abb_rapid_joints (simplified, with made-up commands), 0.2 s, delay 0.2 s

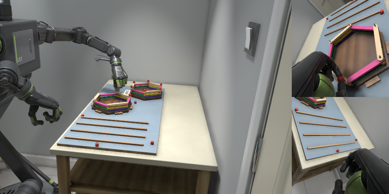R joints 74 99 -83 125 98 -46 -19, 352 -342 140, 1 0 -100, 76 65 1, 8, tips 18 30 107, 18 64 108, 7 43 74, -10 40 66, -21 39 60. L joints 73 70 -88 100 105 -46 -40, 460 280 73, 1 0 -100, -50 86 -1, 2, tips 17 -34 107, 18 -57 108, 7 -44 68, -10 -41 60, -21 -40 55. Torso joints 431. Base. Camera 760 -1135 557, -9 94 -34, 99 11 5
T_ROB_R: MoveAbsJ [74.4,98.7,-83.3,125.4,98.2,-45.6,-18.8], v10, fine, tool0;
T_ROB_R: g_MoveTo 8.3;
T_ROB_R: Set_thumb [17.7,30.1,106.5];
T_ROB_R: Set_index [17.8,63.6,108.0];
T_ROB_R: Set_middle [6.5,43.3,74.1];
T_ROB_R: Set_ring [-9.7,39.9,66.1];
T_ROB_R: Set_little [-21.0,39.1,59.6];
T_ROB_L: MoveAbsJ [73.3,69.9,-87.8,100.4,104.8,-46.0,-40.1], v10, fine, tool0;
T_ROB_L: g_MoveTo 1.9;
T_ROB_L: Set_thumb [17.4,-33.6,106.6];
T_ROB_L: Set_index [18.4,-57.1,108.2];
T_ROB_L: Set_middle [6.7,-43.9,67.5];
T_ROB_L: Set_ring [-9.6,-41.0,59.9];
T_ROB_L: Set_little [-21.1,-39.9,54.6];
Set_torso [430.8];
Set_base [0.0,0.0,0.0];

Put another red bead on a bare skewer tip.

T_ROB_R: g_MoveTo 8.5;
T_ROB_R: Set_thumb [17.7,30.7,105.8];
T_ROB_R: Set_index [17.3,62.8,108.0];
T_ROB_R: Set_middle [5.7,43.3,73.7];
T_ROB_R: Set_little [-20.9,39.3,60.0];
T_ROB_L: MoveAbsJ [72.4,69.5,-88.0,100.1,104.6,-45.0,-40.5], v30, fine, tool0;
T_ROB_L: g_MoveTo 0.0;
T_ROB_L: Set_thumb [17.5,-35.2,105.9];
T_ROB_L: Set_index [18.4,-54.0,106.1];
T_ROB_L: Set_middle [6.7,-44.0,66.9];
T_ROB_L: Set_ring [-9.6,-41.7,59.3];
T_ROB_L: Set_little [-20.8,-39.9,54.8];
